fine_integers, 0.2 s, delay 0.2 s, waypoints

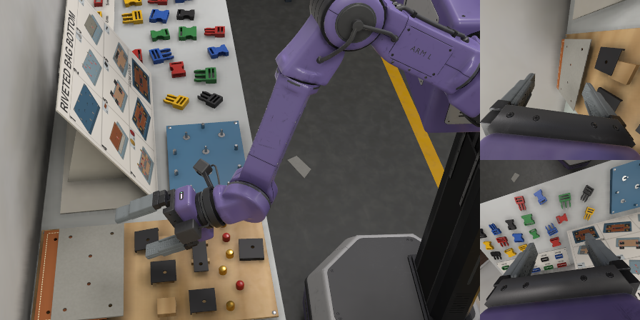R 597 -266 1104, 0 0 -100, 0 100 0, 94. L 648 322 951, 91 2 -40, -41 4 -91, 93. Base. Camera 511 1043 1848, -3 -70 -71, -100 4 1
59748,-26551,110371,-3,31415,1,9400,64845,32227,95067,-14784,15191,-9382,9339,0,0,0

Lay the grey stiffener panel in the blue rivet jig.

59747,-26575,110388,-5,31419,6,9400,65901,33585,93867,-15163,14128,-9624,9400,-69,0,7
